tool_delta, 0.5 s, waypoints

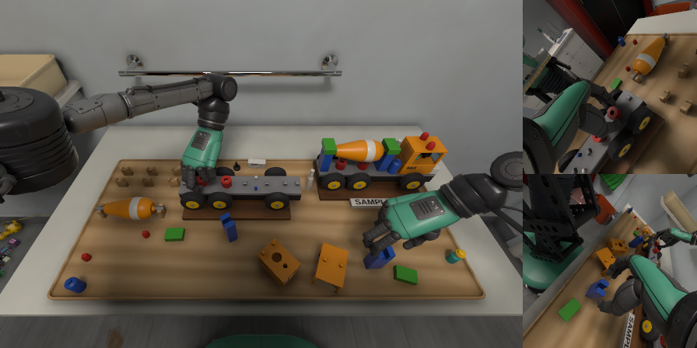R 256 445 185, 1 100 -1, -100 1 -8, 54, tips 15 12 124, 24 81 125, 6 81 126, -10 40 66, -21 39 59. L -147 454 364, -1 100 -2, 40 2 92, 31, tips 16 -23 125, 24 -69 125, 6 -70 125, -10 -42 57, -22 -41 52. Base. Head 0 43. Camera 1291, 0 77 64, 100 0 0

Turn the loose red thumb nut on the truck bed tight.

R500500500500500500501t500500500i500500500m500500500r500500500l500500500 L501501499499500419501t499500500i500500500m500499500r500501508l501502507 B500500500 E500500
